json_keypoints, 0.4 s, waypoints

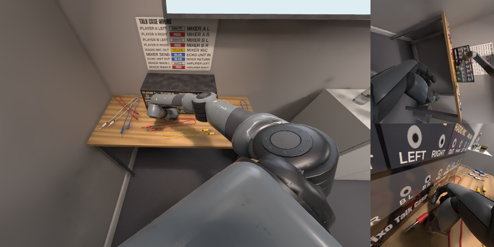R 668 -276 818, 39 -11 -91, -29 -96 0, 12, tips 17 26 108, 26 66 109, 6 44 75, -13 40 67. L 85 146 786, 21 -96 19, -87 -9 49, 24, tips 16 -27 124, 25 -67 125, 6 -67 125, -14 -67 121. Base. Head -32 52. Camera 114 -40 1489, 52 -33 -79, -54 -84 0
{"right": {"points": [621.0, -262.1, 927.9, 673.0, -260.4, 818.5, 663.7, -291.4, 818.4], "thumb": [17.2, 26.2, 107.6], "index": [25.7, 66.5, 108.6], "middle": [5.6, 43.7, 75.0], "ring": [-13.1, 40.0, 67.2]}, "left": {"points": [59.7, 261.1, 763.0, 65.8, 144.0, 796.9, 103.8, 148.0, 775.5], "thumb": [16.5, -26.9, 123.8], "index": [25.3, -67.1, 124.5], "middle": [5.6, -67.3, 124.6], "ring": [-14.4, -67.0, 121.1]}, "base": [0.0, 0.0, 0.000], "head": [-0.566, 0.909]}

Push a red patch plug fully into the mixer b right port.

{"right": {"points": [624.5, -258.5, 919.6, 676.9, -257.7, 810.4, 667.4, -289.5, 810.6], "thumb": [17.0, 26.2, 107.7], "index": [25.3, 66.1, 109.0], "middle": [5.6, 43.7, 75.6], "ring": [-13.1, 40.0, 67.0]}, "left": {"points": [59.0, 260.8, 762.7, 65.8, 143.9, 796.7, 103.3, 147.9, 775.6], "index": [24.9, -66.6, 124.6], "middle": [5.6, -67.0, 124.9], "ring": [-14.4, -67.3, 121.1]}, "base": [0.0, 0.0, -0.001]}
